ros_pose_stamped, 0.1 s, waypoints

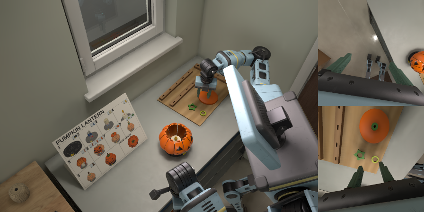R 275 -479 140, 1 0 -100, -98 22 -1, 46. L 494 179 307, 0 0 -100, 0 -100 0, 110. Base. Camera 574 527 1262, -3 -64 -77, -100 5 -1
right_pose: {position: {x: 0.2751, y: -0.4791, z: 0.1397}, orientation: {x: -0.626, y: 0.780, z: 0.000, w: 0.004}}
right_gripper: {position: 0.0457}
left_pose: {position: {x: 0.4942, y: 0.1790, z: 0.3074}, orientation: {x: 1.000, y: 0.000, z: 0.000, w: 0.000}}
left_gripper: {position: 0.1100}
base: {forward: 0.0000, left: 0.0000, turn_left: 0.000}

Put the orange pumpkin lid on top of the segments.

right_pose: {position: {x: 0.2568, y: -0.5114, z: 0.1305}, orientation: {x: -0.627, y: 0.779, z: -0.002, w: 0.002}}
left_pose: {position: {x: 0.4942, y: 0.1791, z: 0.3074}, orientation: {x: 1.000, y: 0.000, z: 0.000, w: 0.000}}
base: {forward: 0.0000, left: -0.0001, turn_left: 0.000}
